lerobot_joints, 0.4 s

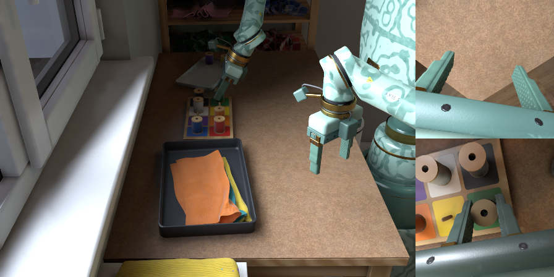R joints 81 43 -123 97 -160 58 -96, 495 -272 46, 44 -9 -89, -22 -98 0, 30. L joints 29 46 -42 120 98 -129 31, 359 243 127, -1 1 -100, -92 -40 0, 80. Torso joints 394. Base. Camera 761 990 715, -15 -83 -54, -98 20 -3
{"right_j1.pos": 81.0, "right_j2.pos": 42.8, "right_j3.pos": -122.6, "right_j4.pos": 97.3, "right_j5.pos": -159.9, "right_j6.pos": 58.2, "right_j7.pos": -95.8, "right_grip.pos": 27, "left_j1.pos": 29.4, "left_j2.pos": 45.8, "left_j3.pos": -42.3, "left_j4.pos": 120.3, "left_j5.pos": 97.6, "left_j6.pos": -128.7, "left_j7.pos": 31.2, "left_grip.pos": 73, "t1.pos": 394.2, "forward.pos": 0.0, "left.pos": 0.0, "turn_left.pos": 0.0}

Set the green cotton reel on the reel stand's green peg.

{"right_j1.pos": 80.4, "right_j2.pos": 42.6, "right_j3.pos": -122.5, "right_j4.pos": 96.8, "right_j5.pos": -160.2, "right_j6.pos": 57.9, "right_j7.pos": -95.5, "right_grip.pos": 22, "left_j1.pos": 29.4, "left_j2.pos": 45.7, "left_j3.pos": -42.3, "left_j4.pos": 120.3, "left_j5.pos": 97.6, "left_j6.pos": -128.7, "left_j7.pos": 31.3, "left_grip.pos": 73, "t1.pos": 394.1, "forward.pos": 0.0, "left.pos": -0.2, "turn_left.pos": 0.0}
